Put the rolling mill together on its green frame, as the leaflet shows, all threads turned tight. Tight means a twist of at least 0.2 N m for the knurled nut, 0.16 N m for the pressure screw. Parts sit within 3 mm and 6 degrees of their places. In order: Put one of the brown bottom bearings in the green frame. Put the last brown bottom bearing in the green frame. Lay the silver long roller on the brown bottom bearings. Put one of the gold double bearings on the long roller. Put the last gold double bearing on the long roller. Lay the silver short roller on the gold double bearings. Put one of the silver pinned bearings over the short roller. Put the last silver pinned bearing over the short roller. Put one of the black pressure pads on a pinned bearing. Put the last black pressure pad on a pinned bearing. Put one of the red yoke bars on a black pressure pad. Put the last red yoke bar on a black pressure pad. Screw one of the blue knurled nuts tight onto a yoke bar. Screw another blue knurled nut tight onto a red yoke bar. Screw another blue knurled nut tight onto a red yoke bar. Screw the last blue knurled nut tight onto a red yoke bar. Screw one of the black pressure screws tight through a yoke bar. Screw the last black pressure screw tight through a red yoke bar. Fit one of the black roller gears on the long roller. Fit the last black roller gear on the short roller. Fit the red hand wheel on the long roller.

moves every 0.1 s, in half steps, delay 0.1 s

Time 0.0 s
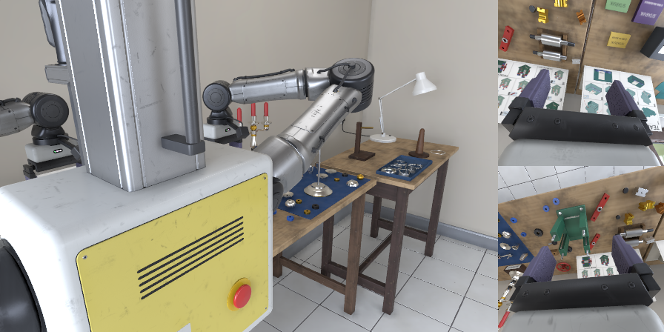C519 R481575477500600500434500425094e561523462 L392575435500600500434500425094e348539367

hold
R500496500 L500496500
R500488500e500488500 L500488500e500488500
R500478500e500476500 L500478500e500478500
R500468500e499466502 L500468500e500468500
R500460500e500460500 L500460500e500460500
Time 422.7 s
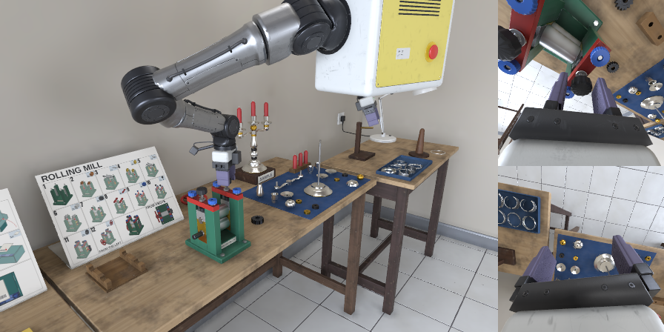C519 R629578610535593486464500407094e662470611 L480603512500600500529500596042e445524446

hold
L500478500
L500458500
L498450499
L499454502
L502470501
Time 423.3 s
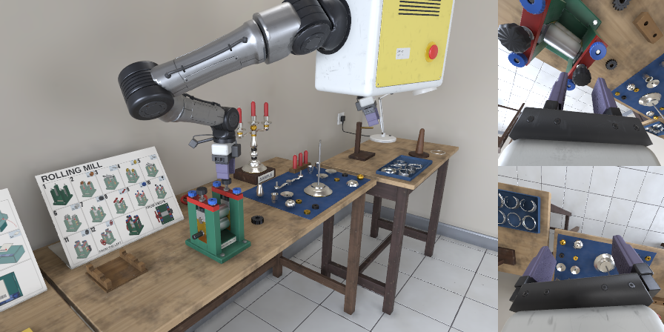C519 R629578610535593486464500407094e662470611 L480596512500600500529500596042e444521445

L500490500
L500500500
hold
B500500499
B500500492
B500500478
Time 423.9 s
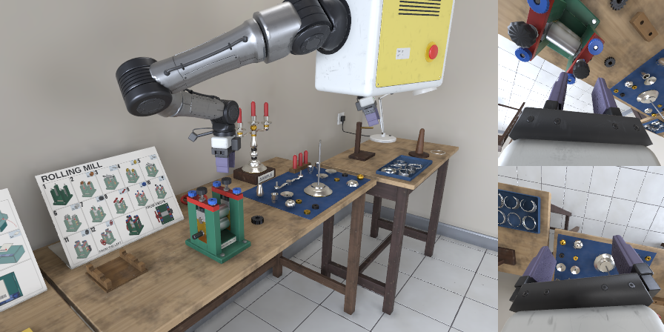C519 R629578610535593486464500407094e662470611 L480592513500600500529500596042e443520445

B500500462
B500500448
B500500438
B500500432
B500500431
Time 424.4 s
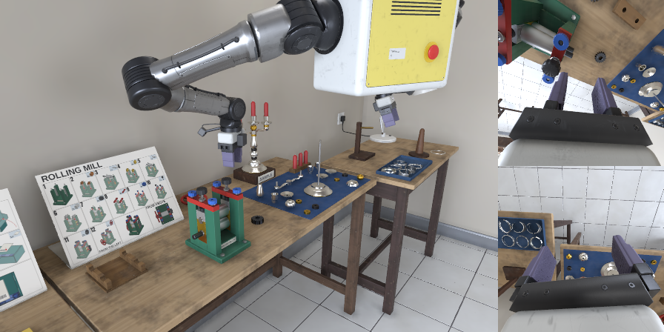C519 R648578602532593481450500414094e680470597 L486592528500600500543500590042e439520467

B500501433
B500501439
B500500448
B500499461
B500500477
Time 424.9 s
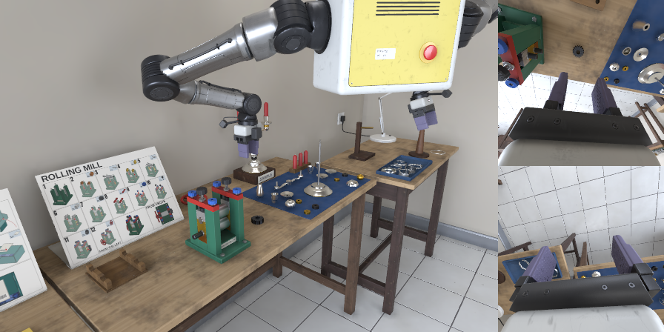C519 R674578584527593474430500428094e705470571 L499592551500600500563500577042e439520502

hold
hold
hold
R502500501
hold
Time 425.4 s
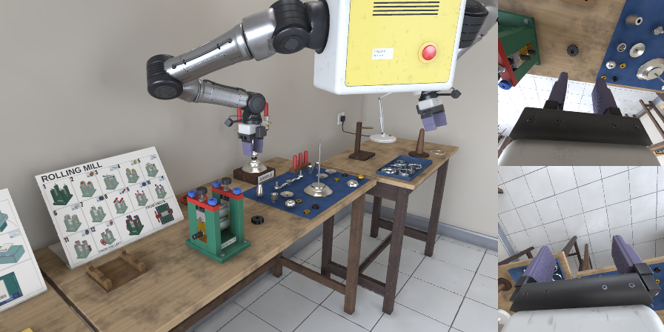C519 R678578580526593473428500431094e708470566 L502592554500600500566500575042e440520508

hold
L502506492499492496500
L505516485500482492507
L504540478501474490500
L504564478500470487513
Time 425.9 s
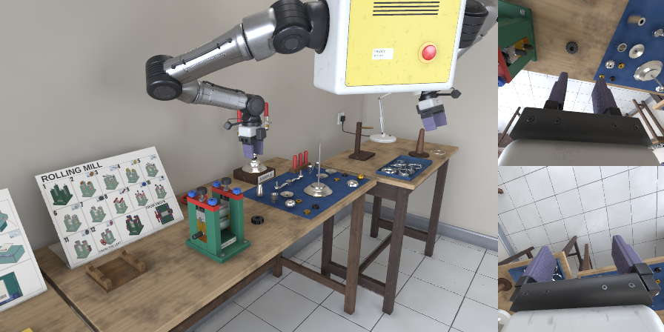C519 R678578580526593473428500431094e708470567 L502595552504600500559497580042e439520506

L506574479498468487500
L506574481496468486515
L506576481496468486500
L503576482498468487500
L503576482495470488500
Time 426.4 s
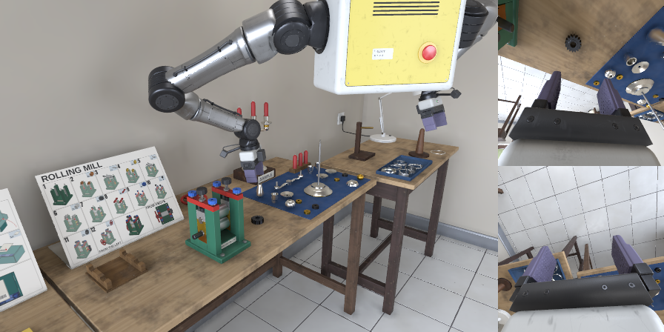C519 R678578580526593473428500431094e708470567 L504615547516599500532494595062e441528502

L505576485493470488500
L506574487494468486500
L504574487494470486500
L501566490495474490500
L502556494494480492500
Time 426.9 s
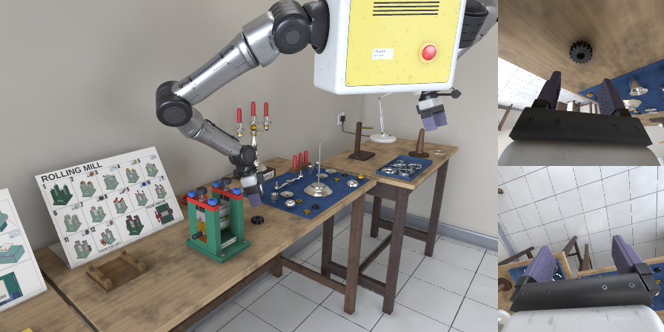C519 R678578580526593473428500431094e708470567 L505634543527596501506497600062e446537500

L502542499497488495500
L500528500
L500516500
hold
hold
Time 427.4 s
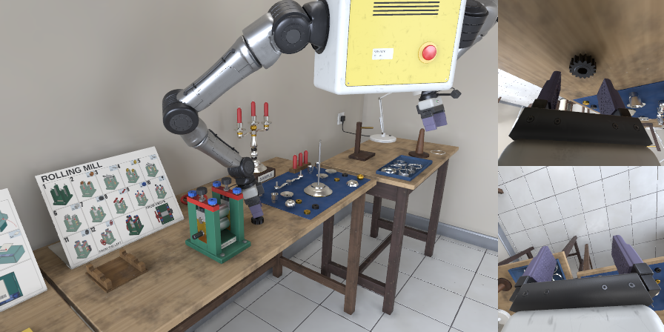C519 R678578580526593473428500431094e708470567 L505645542531595502495500600062e450543500

L498500499
hold
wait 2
L498518501
L496534501
L500538500
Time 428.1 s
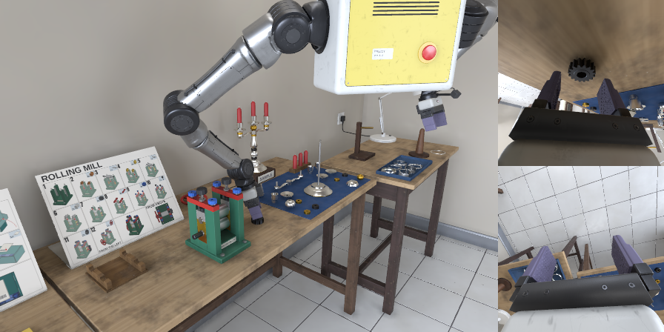C519 R678578580526593473428500431094e708470567 L504648542531595502496500600062e451544500

L500534500
L500520500500502500500
L500506500
hold
L498500499500500500460
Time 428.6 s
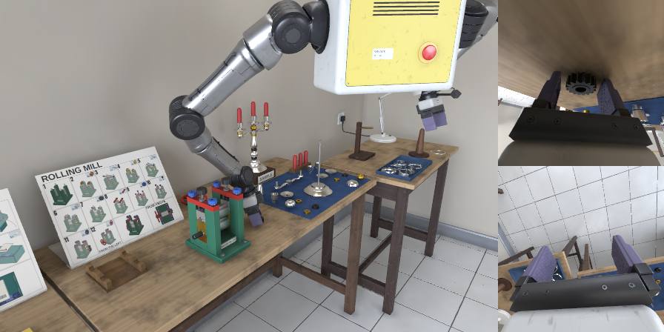C519 R678578580526593473428500431094e708470567 L505653542531595501496500600062e454548502

L500500500500500500460
L500500500500500500460
L500500500500500500460
L500500500500500500460
L500500500500500500460
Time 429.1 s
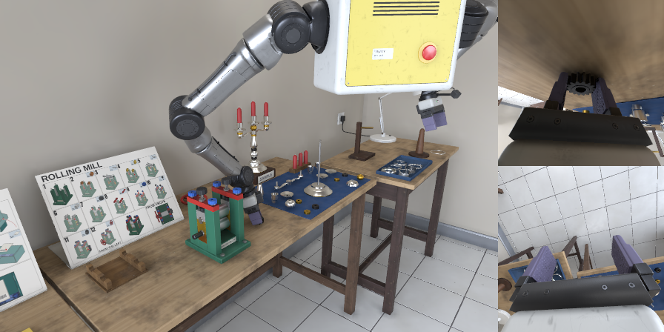C519 R678578580526593473428500431094e708470567 L504653542531595501496500600042e454548502

L500500500500500500490
L500500500500500500490
L500500500500500500490
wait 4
L498488499494496506500
L497476497486492511500
L495476496480490517500
L494484492477488522500
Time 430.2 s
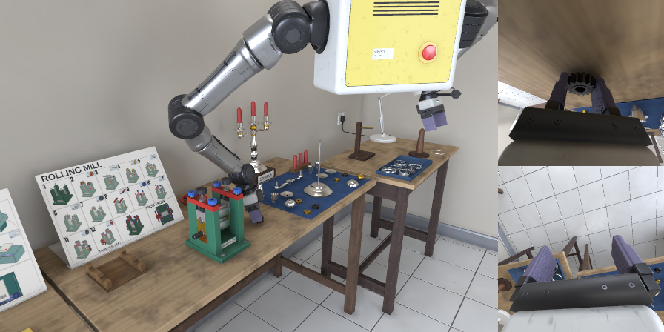C519 R678578580526593473428500431094e708470566 L504651542527596498493504600040e453547502

L495488490476488524500e507500525
L493490489476486524500
L491488489476486524500
L491490487475486526500
L491490487477488528500
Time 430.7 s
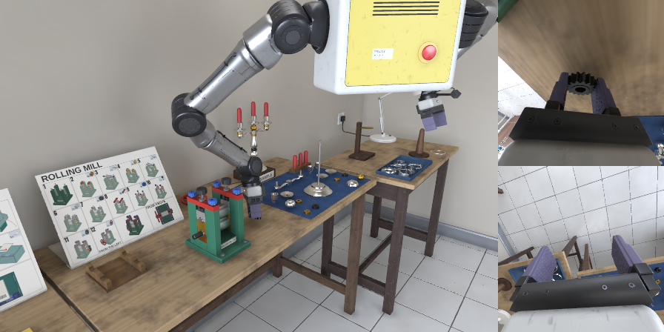C519 R678578580526593473428500431094e708470567 L502647539507597478478523595040e455547507

L493490488479488529500
L491488487481488530500
L489490486481488530500
L489490486482488530500
L491490487482488530500
